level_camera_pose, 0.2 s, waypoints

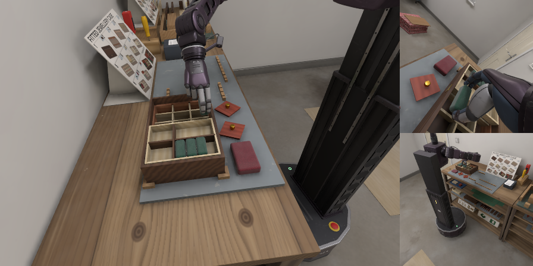R -13 332 489, 0 100 0, 11 0 -99, 58, tips 13 5 104, 20 75 105, 5 75 105, -8 34 51, -18 34 46. Base. Camera 1319, -5 68 73, 100 7 0
R497583372500600500511500401058t500500500i500500500m500500500r500500500l500500500 B500500500

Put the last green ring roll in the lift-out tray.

R498583356500600499511500401043t500506500i500498500m500496500
